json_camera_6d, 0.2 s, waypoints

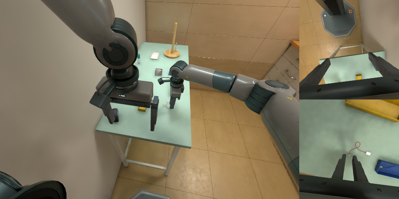R 138 34 789, 0 68 74, 8 -73 68, 22. L -58 77 416, 0 68 73, -98 -14 13, 128. Camera 1497, 0 -68 -74
{"right": {"position": [0.138, 0.034, 0.789], "rotation": [-0.997, -0.060, 0.049, 0.078, -0.733, 0.676], "gripper": 0.022}, "left": {"position": [-0.058, 0.077, 0.416], "rotation": [-0.188, 0.720, -0.668, -0.982, -0.139, 0.126], "gripper": 0.128}}

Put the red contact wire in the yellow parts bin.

{"right": {"position": [0.137, 0.037, 0.791], "rotation": [-0.998, -0.055, 0.043, 0.070, -0.734, 0.676], "gripper": 0.022}, "left": {"position": [-0.058, 0.077, 0.416], "rotation": [-0.188, 0.721, -0.667, -0.982, -0.139, 0.126], "gripper": 0.128}}
